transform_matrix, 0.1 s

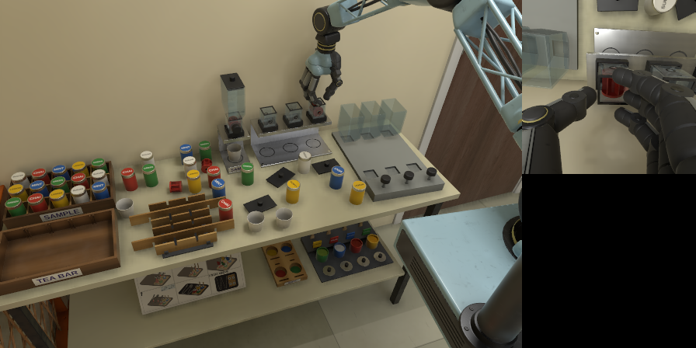R 916 146 219, 4 0 -100, -11 99 -1, 35, tips 0 -28 175, 30 13 177, 0 30 178, -30 19 177. Base. Camera -281 600 962, 73 -15 -66, -19 -98 1
matrix: -0.993 -0.115 0.036 0.916 -0.115 0.993 -0.005 0.146 -0.035 -0.009 -0.999 0.219; gripper: 0.035; thumb: 0.000 -0.028 0.175; index: 0.030 0.013 0.177; middle: 0.000 0.030 0.178; ring: -0.030 0.019 0.177
base: 0.000 0.000 0.000

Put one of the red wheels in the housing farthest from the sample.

matrix: -0.993 -0.115 0.036 0.916 -0.115 0.993 -0.005 0.146 -0.035 -0.009 -0.999 0.218; gripper: 0.047; thumb: 0.000 -0.032 0.176; index: 0.030 0.030 0.178; middle: 0.000 0.037 0.177; ring: -0.030 0.028 0.178
